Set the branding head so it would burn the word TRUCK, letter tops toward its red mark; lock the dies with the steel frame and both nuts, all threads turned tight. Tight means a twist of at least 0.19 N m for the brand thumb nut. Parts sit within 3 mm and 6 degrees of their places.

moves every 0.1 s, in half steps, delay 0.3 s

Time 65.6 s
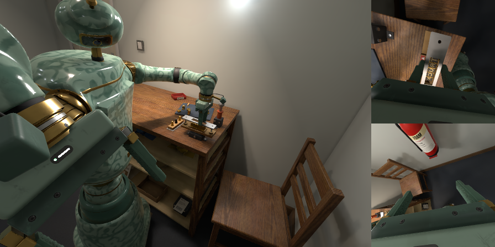C531 R488555279558581494454527416110e416566256 L529611438500600499449499414042e492566500

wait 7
L498500502
L498504502500502500500
L498508500
L498510500
L498510500
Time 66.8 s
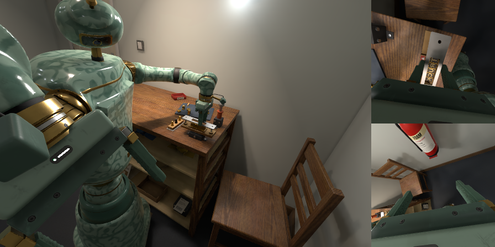C531 R487555279558581494454527416110e416566257 L529611439500600499449499414042e492567500

L498508500
L498510500
L498510500
L500510500
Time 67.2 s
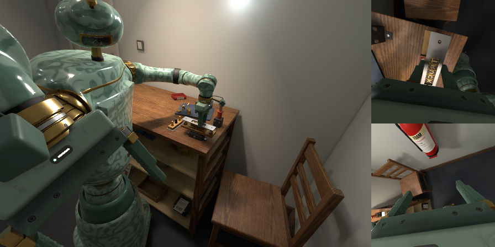C531 R487555279558581494454527416110e416566257 L529614439500600499448499414042e491568500

L500508500
L498508500
L498510500
hold
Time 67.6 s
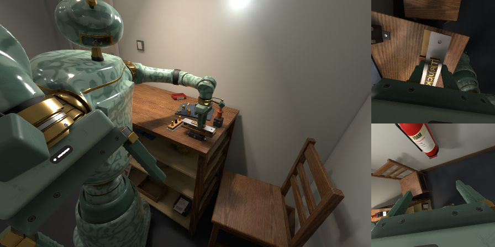C531 R487555279558581494454527416110e416566257 L529616439500600499448499414042e491569500

L500498500
hold
hold
hold
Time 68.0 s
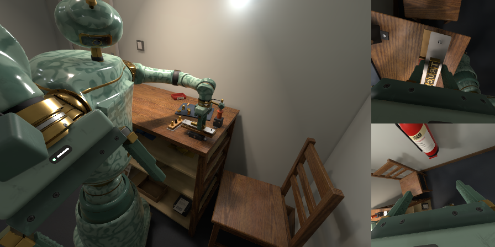C531 R487555279558581494454527416110e416566256 L529618439500600500449500414042e491570500

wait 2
L498500500500500500510
L500500500500500500507
L500498500
L500486500
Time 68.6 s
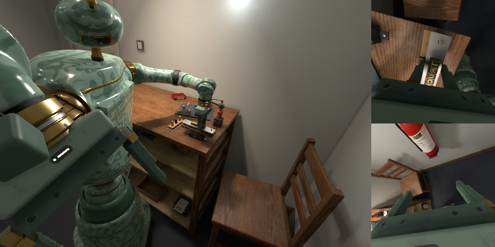C531 R487555279558581494454527416110e416566257 L529618439500600499449499414052e491570500

L498470500
L499454504499496494500
L500448512497492486500
L498456543497488472500
